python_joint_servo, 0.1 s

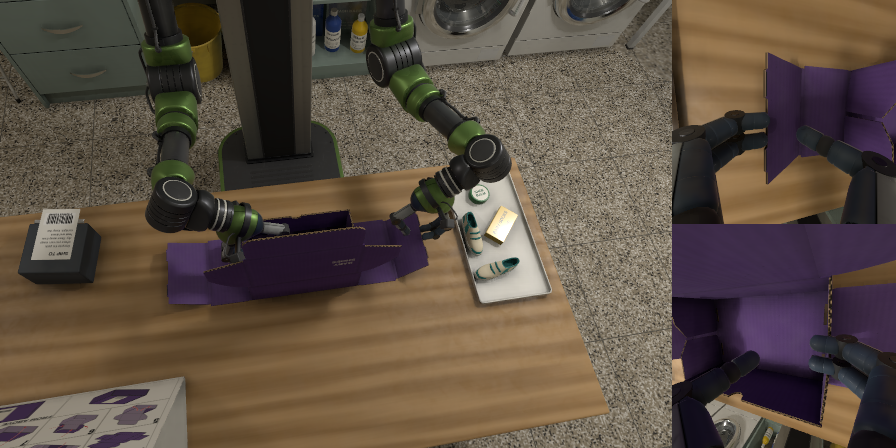R joints 0 17 91 60 -92 96, 603 -73 81, 20 35 -92, 7 -94 -34, 48, tips 0 -33 129, 12 33 131, -12 32 131. L joints 18 17 90 58 -105 80, 597 251 60, 28 -24 -93, -8 -97 22, 26, tips 0 21 129, 12 -22 131, -12 -23 131. Torso joints 653. Base. Camera 973 -39 1010, -41 12 -91, 16 98 6
right.servo_j([-0.004, 0.298, 1.595, 1.055, -1.611, 1.669])
right.gripper.move(0.048)
right.move_thumb(0.000, -0.033, 0.129)
right.move_index(0.012, 0.033, 0.131)
right.move_middle(-0.012, 0.032, 0.131)
left.servo_j([0.314, 0.293, 1.575, 1.006, -1.825, 1.395])
left.gripper.move(0.026)
left.move_thumb(0.000, 0.021, 0.129)
left.move_index(0.012, -0.022, 0.131)
left.move_middle(-0.012, -0.023, 0.131)
torso.move(0.653)
base.move(0.000, 0.000, 0.000)

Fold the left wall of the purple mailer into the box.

right.servo_j([0.004, 0.298, 1.553, 1.082, -1.602, 1.648])
right.gripper.move(0.054)
right.move_index(0.012, 0.044, 0.136)
right.move_middle(-0.012, 0.033, 0.132)
left.servo_j([0.264, 0.279, 1.610, 1.021, -1.800, 1.448])
left.gripper.move(0.023)
left.move_index(0.012, -0.019, 0.131)
left.move_middle(-0.012, -0.019, 0.131)
torso.move(0.652)
